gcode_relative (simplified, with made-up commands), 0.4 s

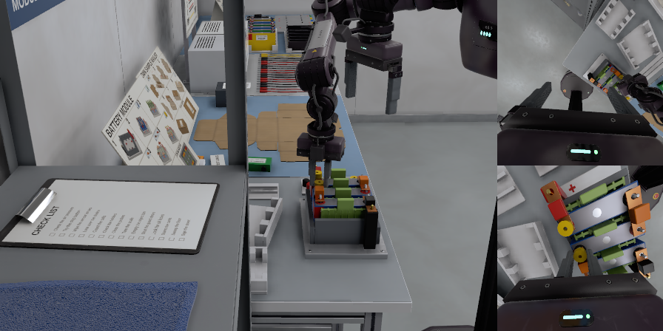R 449 -240 141, 0 0 -100, -63 78 0, 25. L 512 -6 439, 0 0 -100, 0 -100 0, 110. Base. Camera 1296 849 829, -46 -78 -42, -86 51 -2

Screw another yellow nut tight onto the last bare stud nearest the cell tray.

T1 G91 G1 X0.0 Y0.0 Z0.0 A0.0 B0.0 C0.0 S39.7
